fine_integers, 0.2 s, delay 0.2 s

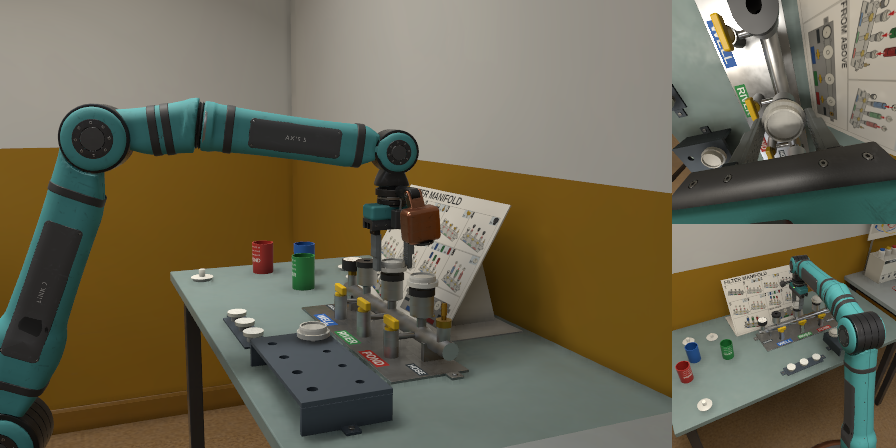R 806 -59 142, 0 0 -100, 99 12 0, 57. Camera 380 -1315 439, 24 96 -16, 97 -24 0
80592,-5897,14216,20757,23533,31,5653

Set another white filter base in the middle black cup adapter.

80565,-5891,14013,20759,23534,37,5069
